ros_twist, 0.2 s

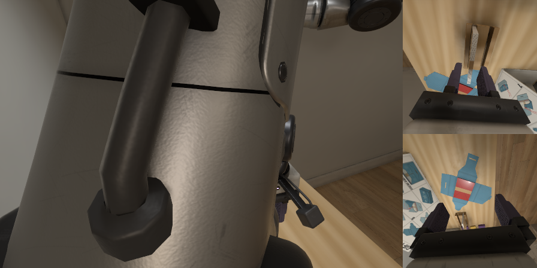R 510 70 301, 0 0 -100, 0 -100 0, 94. L 125 184 148, -1 -2 -100, 13 99 -2, 34. Base. Camera -153 372 516, 84 -23 -49, -31 -95 -9

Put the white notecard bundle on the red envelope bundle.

right_twist: {linear: {x: 0.000, y: 0.000, z: 0.000}, angular: {x: 0.00, y: 0.00, z: 0.00}}
right_gripper: {position: 0.094}
left_twist: {linear: {x: -0.016, y: 0.010, z: 0.001}, angular: {x: 0.05, y: -0.02, z: 0.24}}
left_gripper: {position: 0.034}
cmd_vel: {linear: {x: 0.000, y: 0.000}, angular: {z: 0.00}}
